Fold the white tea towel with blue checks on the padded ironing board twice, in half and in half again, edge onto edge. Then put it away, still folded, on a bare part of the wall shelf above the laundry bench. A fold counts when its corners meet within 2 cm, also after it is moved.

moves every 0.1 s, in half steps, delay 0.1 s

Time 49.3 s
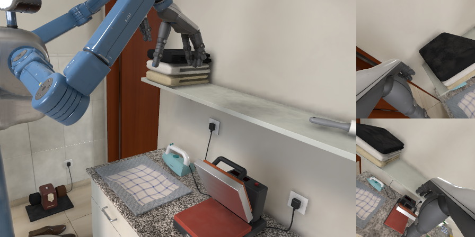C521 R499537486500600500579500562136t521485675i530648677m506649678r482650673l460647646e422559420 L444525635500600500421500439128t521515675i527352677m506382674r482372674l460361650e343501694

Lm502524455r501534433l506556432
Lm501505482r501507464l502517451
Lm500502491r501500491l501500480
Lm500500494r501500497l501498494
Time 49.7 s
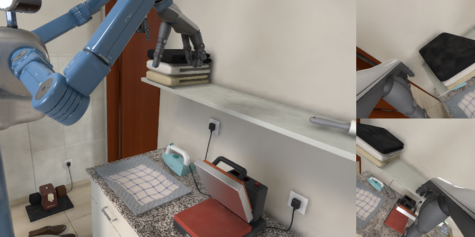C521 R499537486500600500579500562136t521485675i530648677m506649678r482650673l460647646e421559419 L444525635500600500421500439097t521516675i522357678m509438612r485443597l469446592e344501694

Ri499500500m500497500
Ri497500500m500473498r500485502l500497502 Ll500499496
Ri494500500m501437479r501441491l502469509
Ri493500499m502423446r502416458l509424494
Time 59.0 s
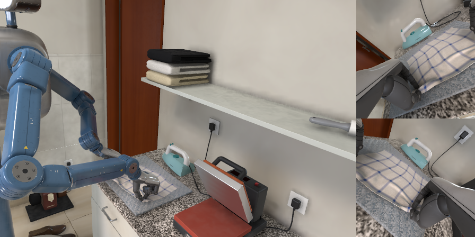C521 R472716529500600501569500572000t523555672i524578674m509561597r486557587l470557578e381627426 L421716579500600500431500428000t523446672i524421674m509439597r486443588l470443579e354632659

R498502500t500505499i500495499m500500496r500501496l500501497 L498504500i500504500m500500496r500499496l500499497
R498504500t500506499i501495499m500500496r499501496l500501497 L496504500t501494499i501505499m500500496r499499496l500499497
R498504500500500498500t500507499i501494499m500501497r499501497l500501497 L496504500502500500500t500492498i501507498m500499497r499499496l500499497
Rt500508498i501493498m500501497r499501497 Lm500499497l500499497
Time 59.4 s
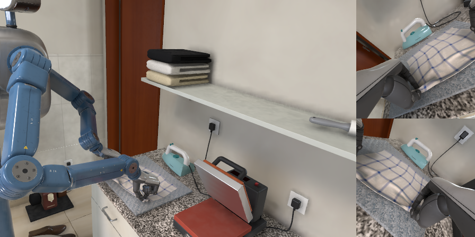C521 R472716529500600501569500572000t523556673i524576674m510561592r486558583l470558575e382627426 L421716579501600500431500428000t522444673i524423674m510439593r486442583l470442575e354632659

R498504498t500509498i501492498m500502498r500502498l500501498 Lm500498498r500498498
R498502498i501491497 L498504502i501508498m500498498
Rr500502499 L496502502r500498499
Rt500510497r499502499 Lt500491498i501509498
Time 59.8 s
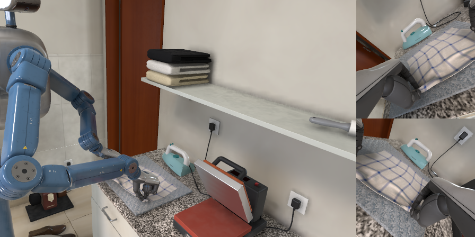C521 R472715529500600501569499572000t523556674i524576675m510563589r486560580l469559572e381627426 L421716579501600500431501428000t522444673i524423675m510437590r486440580l469441573e355632658

R498502498502500498500i502490497
Lt501489497i502509497
L496504500502500500500i502510497
Rt500511497i501489496 Lt501488496i502511496
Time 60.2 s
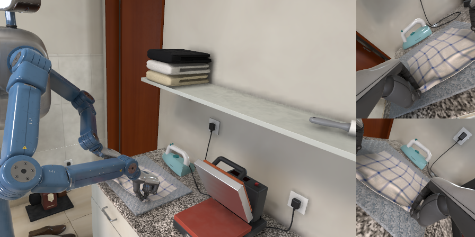C521 R472715529501600502569498572000t523556674i524576676m510563589r485561579l469560572e381627426 L421716579501600500431501428000t522444674i524423676m510436589r486439580l469441572e355632658

hold
Rt500512496 L498502500
hold
Ri502488496
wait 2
R500496502t501513496 L498494504e508490501
R504486504 L502486506e506490505
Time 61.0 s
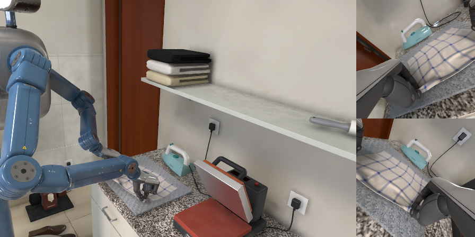C521 R472715529501600502569498572000t523556675i524575676m510563589r485561579l469560572e381627426 L421716579501600501431501428000t523444674i524423676m510436589r486439580l469441572e355632658

R509472509498500500500i502488495 L509472509e503494508
R513462515 L513462513498500500500e497496510
R520456522498498500500i502487495 L522456520e499490514
R528456528 L528456528e505484516
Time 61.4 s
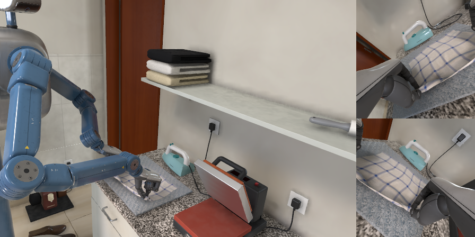C521 R474711531501600501569499572000t522556675i523576676m510563589r485561579l469560572e383627426 L423711581501600501431501428000t523444674i524423676m510436589r486439580l469441572e355631660

R535462533 L535464531e518470519
R541472537 L539472535e524460518
R543482538t501514495 L543484536e525456516
R544492540500500500500 L543494538e521462514
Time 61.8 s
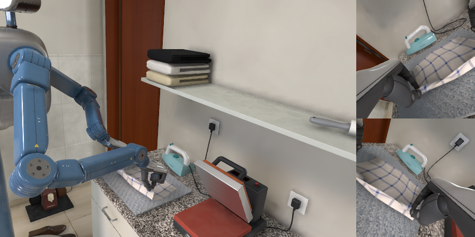C521 R483703538500600500569500573000t522556675i523576676m510563589r485561579l469560572e395627432 L432703588501600500431501428000t523444674i524423676m510436589r486439580l469441572e359623666

R544502540 L543504536
R541510539 L541512539
R537520537 L539520537
R535524535 L537524533500498498500
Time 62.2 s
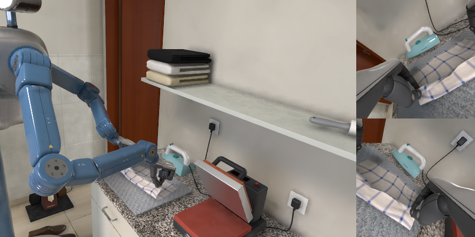C521 R491704545500600499569501573000t522556675i523576676m510563589r485561579l469560572e402631439 L440705595500600500431500428000t523444674i524423676m510436589r486439580l469441572e361619667

R531524532 L532524527
R526522526 L526522524
R518518519 L517518517
R509512511 L509510511
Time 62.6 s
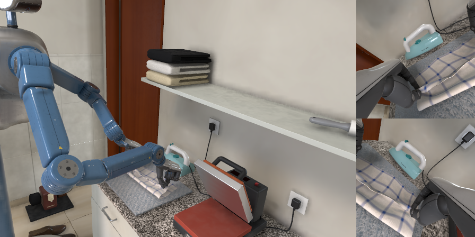C521 R499710552499600500569501573000t522556675i523576676m510563589r485561579l469560572e407636447 L448710601500600500431500427000t523444674i524423676m510436589r486439580l469441572e361619667

L502504504
R496500500
hold
hold
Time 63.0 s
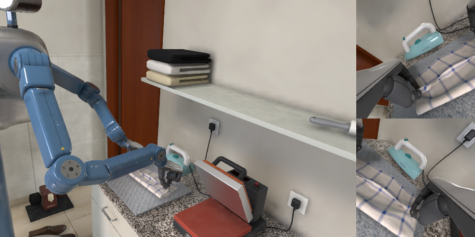C521 R501712554500600500569500573000t522556675i523576676m510563589r485561579l469560572e407637450 L449712602500600500431501427000t523444674i524423676m510436589r486439580l469441572e361619667

R498498500
hold
R500496502
R505496508 L498496502
R509496513 L500496504
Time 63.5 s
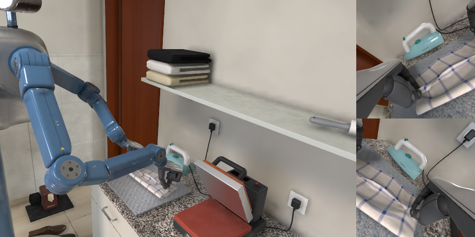C521 R501712554500600500569500573000t522556675i523576676m510563589r485561579l469560572e407637450 L449712602501600500431501427000t523444674i524423676m510436589r486439580l469441572e361619667

R514498519 L502498506
R518496521 L504498506
R520496520 L504498504
R518494521 L502496504e498508494
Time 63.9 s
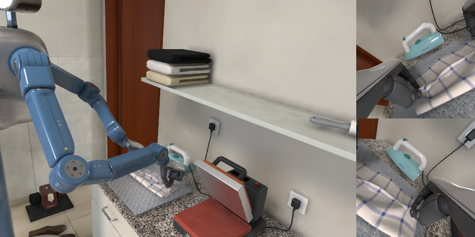C521 R505712557500600500569500573000t522556675i523576676m510563589r485561579l469560572e411639455 L451712603501600500431501427000t523444674i524423676m510436589r486439580l469441572e361618667

R513498515 L500496502e492516495
R507496511t501512496i502488496r500500501l500500501 L500498502t500489497i501510497m500500501e492516495
R502496506t500504498i501497498m500498504r500500504l501498504 Lt500497499i500502499m499499504r500501502l501502503
Rt499492501i499509501m499499510r501495507l502496507 Lt499508501i498492501m500504509r500503509l500501506
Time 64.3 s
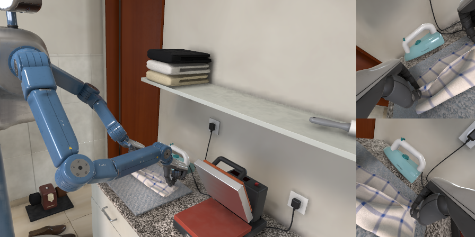C521 R508712560500600500569500573000t522556675i523576677m510563589r485561579l469560572e412640458 L451712604500600500431501427000t522444674i524423676m510436589r486439580l469441572e360621666

Rt499487502i498514502m499499514r500497512l501497510 Lt499513502i498487502m499501510r500503512l501503511
Rt499486502i498515502r500498509 Lt499514502i498487502r500502510
Ri499508501m500500507r500500506l500500505 Lt500507501m500500503r500500506l501503505
Rt500497500i499502500r500500503l501500502 Li500498500m500500503l500501502
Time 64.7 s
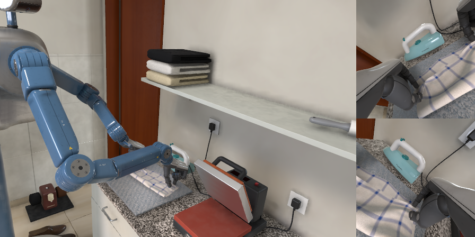C521 R508712560500600500569500572008t521545676i522588678m509562603r486557591l469556582e413640458 L451712604501600500431501427009t521455676i522412678m509438599r486443591l470444582e360621666

Rl501500502 Lm500500503r500500501
R496492500t500501500 L496492500m500500503
R494480499 L494482499m500500503
R494468495i500498500 L494470497m500500503e514476505
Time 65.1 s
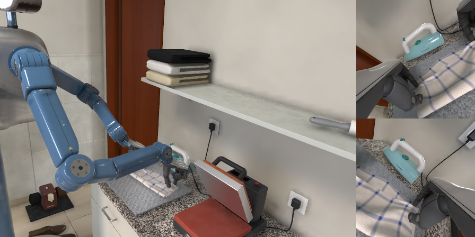C521 R508712560500600500569500572012t521542676i521590678m509562605r486557594l470556585e412640458 L451712604501600500431501427012t522457676i522410678m509438603r486443594l469445584e360621666

R492460495t500504499i501494499m500500498r500500498l500500498 L492462495t500496499i500504499m500500501r500500499l501499499
R492464495t500501500i500499500m499500500r500499500l500499500 L492464495t500499500i500501500m500500501r499500500l501500500
R494478497r500500501 L494478497t500496499i500503499m500500499r500500499
Rm500500501r500500501 Lt501493498i501507498m500500496r500500496l500499497
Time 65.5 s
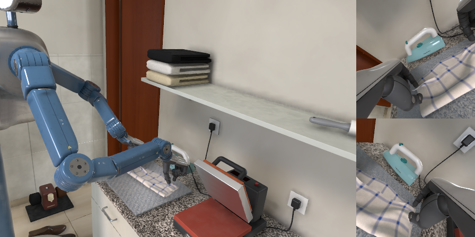C521 R507705559501600500569499572008t522545676i522586678m509562604r486557593l470556584e413637455 L450705603501600500431501427009t522455676i522412677m509438605r486443593l470444584e362617668

Ri500501500l501500500 Lt501489497i501510497l501500496
Rm499500500 Lm500500495r500500496l501499496
R496496500i501499500m499500500 L496494500t499506502i499494502m499500504r500500504l500501503
R494494499t500504499i501496499m499500499r500500498l500501499 L494484499t499508503i499492503r500500504e510484501
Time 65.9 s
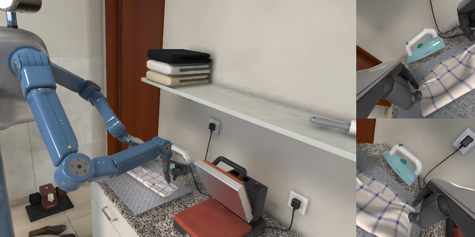C521 R507704559500600500569500572010t521544676i522588678m509562605r486557594l470555585e413637454 L450705603501600500431501427000t523446673i523421675m509438601r486443589l470444580e362616668

R489492493502498498500t500502500i500498500m499500500r499500500l500501500 L492480495502500498500t499503501i499498501m500500502r500499501l500500502
R479492484504500496500t500501500r500500501 L485482485506500496500t499501501i499498501m500500501r500500501l500500501e499510490
R470494474506500496500t500504499i500496499m500500499r500500499l500500499 L478492480507500493500t500497501i500502501m500500501e488534481
R463496467506500496500t500500501i500499500m500500501r501500500l500499500 L478498480507500493500t500498501i500501501e484538479
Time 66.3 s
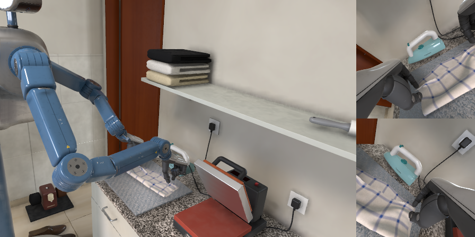C521 R505703558502600501569498573007t521546676i523586678m507562605r486557594l470556584e411636452 L449702602502600502431503427003t521451675i522415677m509438604r486443592l470444583e362615669

R465496467505500494500t500503500i501497500 L483502485506500496500t500496500i500505500e489528483
R466500473506500496500t500502501r500500501 L487502491504500496500t500498499i500503499e495516486
R472504480504500498500t500505500i501497500 L489508493t500493498i501507498m500500498r500500498l501499498
R485510489502500498500i500497500 L494516497502500498500t500499500i500502500m500499500r500500501l501500500
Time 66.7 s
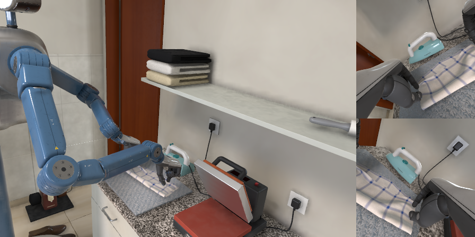C521 R499703552506600506568492573002t522549676i524583678m508562606r486557594l469555584e403634443 L446702598506600506432508427000t521449676i522418678m509438605r486443593l469445584e360621666

R494520497t500504499i500496499m500500498r500500499l501501499 L496528498t500498500i500502500m500500499r499500500e507504487
R496532500t499500500i499501500m500500499r499500500l501500500 L498536500t501493498i501507498m500500497r500499497l500500498e507502485
R496536500t499500500i500501500 L496540500t500501501i500499501m500500501r500500501l500500501e507502485
R496534500t500505499i500496499m501500499r500500499l500500499 L496536500t500499500i500501500m500500501r500500501l500500501e505504486
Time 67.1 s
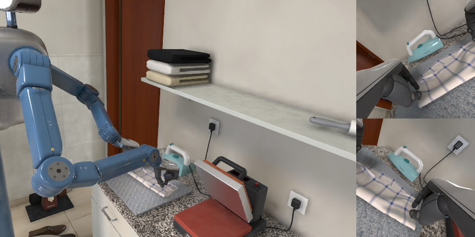C521 R497708550506600507568491572000t522553676i524579677m508562605r486557593l470556584e400635442 L446708598507600507432509428000t522445675i523422677m509438604r486443593l470445584e360622664

R496526498t501512496i501489496m501500495r500500496l501500496 L494528501t499505502i499496502m500500503e503506488
R496516500t500499501i498503501m501500501r500500501l500500501 L496516500t500502501m500500501e503504490
R496510502t500493501r500500502 L496510500t500504501i499496501
R498504504498500500500m500500503l500500502 L500504502i500497500
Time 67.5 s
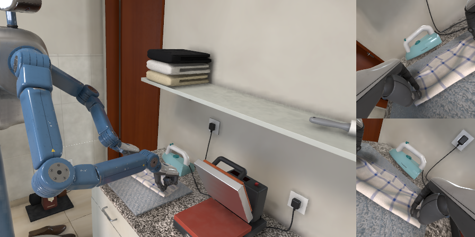C521 R497714550506600507568491573000t521558675i524576676m509562602r486557591l470555582e399637444 L446714598507600507432510428000t521447677i523420679m509438605r486443594l470445585e360623662

R500500504498500502500t500492501i499504501m500500501l500500501 L500500504498500502500i500499499e496508498
R502500504498500502500t501492501i500503500 L502500506t500506500i499496499e494510499
R502500504498500502500t501492502 L502502506498500502500t501503500i500498500e494508499
R500500504498500502500t500490502i499504500 L502500506498500502500t500507500i499495500
